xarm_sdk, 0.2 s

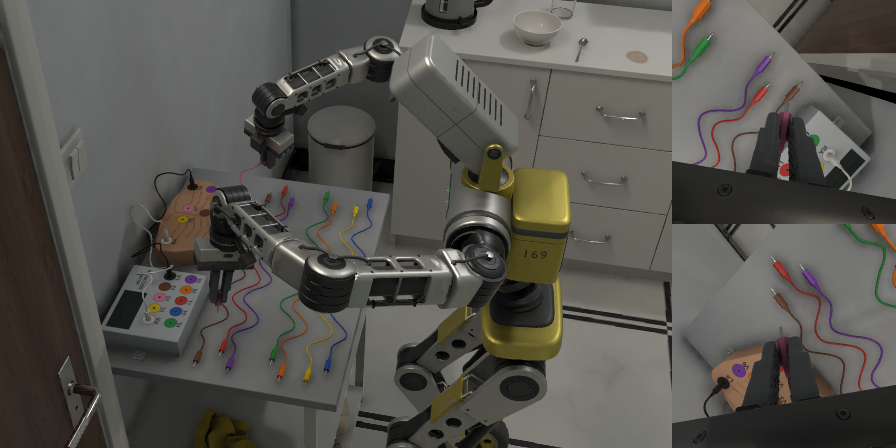R 534 -232 162, 11 -24 -96, -84 49 -22, 11. L 540 215 159, 14 24 -96, 87 43 23, 10. Base. Camera 135 1433 1436, 11 -75 -65, -99 -15 1
right.set_servo_cartesian([533.7, -232.4, 161.9, -167.3, -8.8, -122.3])
right.set_gripper_position(81)
left.set_servo_cartesian([539.9, 215.3, 159.0, 166.4, -8.9, 118.3])
left.set_gripper_position(78)
base.move(0.0, 0.0, 0.0)

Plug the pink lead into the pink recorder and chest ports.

right.set_servo_cartesian([566.0, -219.7, 170.1, -167.5, -0.4, -126.3])
right.set_gripper_position(0)
left.set_servo_cartesian([568.3, 201.6, 168.1, 166.5, -0.8, 122.8])
left.set_gripper_position(0)
